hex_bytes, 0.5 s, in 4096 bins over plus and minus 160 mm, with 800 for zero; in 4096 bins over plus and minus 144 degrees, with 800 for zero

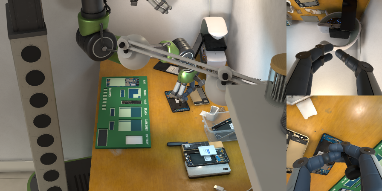R 159 1008 1370, -13 99 -9, -71 -16 -69, 0, tips 0 4 125, 12 -1 128, -12 4 128. L 99 752 1655, 77 64 -8, 8 4 100, 4, tips 0 11 146, 12 -10 147, -12 -10 147. Base. Camera 1054, 0 58 81, 100 0 0

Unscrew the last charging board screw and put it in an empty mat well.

7F98047F9800800800FFF800800800800800800800800800800800800800800800F6B800800800800800800800800800800800800
